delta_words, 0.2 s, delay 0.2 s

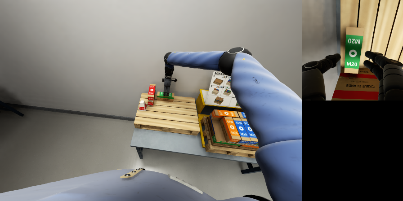R 150 768 769, 0 100 0, -13 0 -99, 69, tips 0 -47 177, 15 45 178, -15 45 178. Base. Camera 995, 0 77 64, 100 0 0

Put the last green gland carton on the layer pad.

R down 50 near 1 cw 1 open 1t500500500i500500500m500500500 B500500500
